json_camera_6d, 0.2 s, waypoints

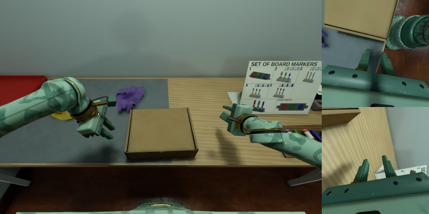R 283 23 567, -6 -24 97, 9 -97 -24, 35. L -190 95 483, 26 61 75, 4 76 -64, 28. Base. Head 0 50. Camera 624, 0 -64 -77
{"right": {"position": [0.283, 0.023, 0.567], "rotation": [-0.994, -0.076, -0.080, 0.092, -0.968, -0.235], "gripper": 0.035}, "left": {"position": [-0.190, 0.095, 0.483], "rotation": [0.965, -0.200, -0.172, 0.043, 0.764, -0.644], "gripper": 0.028}, "base": [0.000, 0.000, 0.000], "head": [-0.001, 0.874]}

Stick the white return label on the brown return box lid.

{"right": {"position": [0.308, 0.007, 0.583], "rotation": [-0.997, -0.070, 0.032, 0.051, -0.909, -0.413], "gripper": 0.035}, "left": {"position": [-0.190, 0.095, 0.483], "rotation": [0.965, -0.199, -0.173, 0.043, 0.764, -0.643], "gripper": 0.027}, "base": [0.000, 0.000, 0.000], "head": [-0.001, 0.874]}
